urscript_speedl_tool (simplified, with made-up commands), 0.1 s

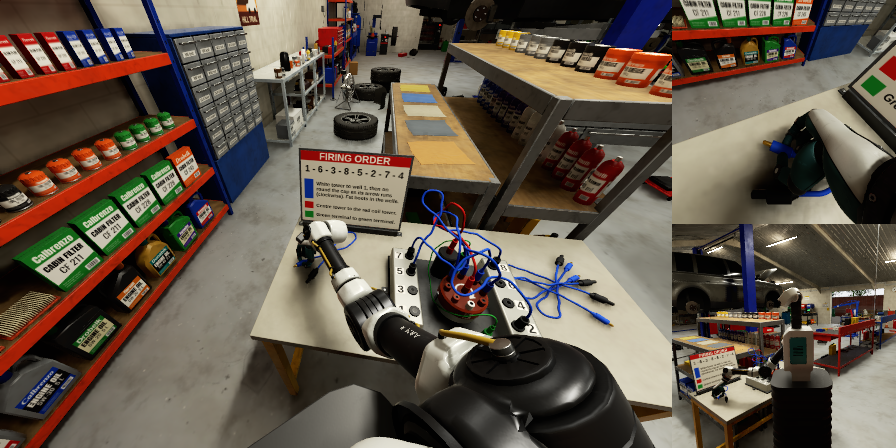R -126 699 541, -26 91 -32, -54 14 83, 3, tips 18 33 107, 18 59 109, 7 45 63, -10 42 56, -22 42 51. Base. Head -30 42. Camera 724, 0 67 74, 100 0 0

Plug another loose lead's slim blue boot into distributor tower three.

speedl(in_tool([0.019, -0.061, -0.219, -0.17, -0.27, -0.07]), a=5)
rq_move(255)
set_thumb([0.000, 0.000, 0.000])
set_index([0.000, 0.000, 0.000])
set_middle([0.000, 0.000, 0.000])
set_ring([0.000, 0.000, 0.000])
set_little([0.000, 0.000, 0.000])
set_base([0.000, 0.000, 0.00])
set_head([0.00, 0.00])
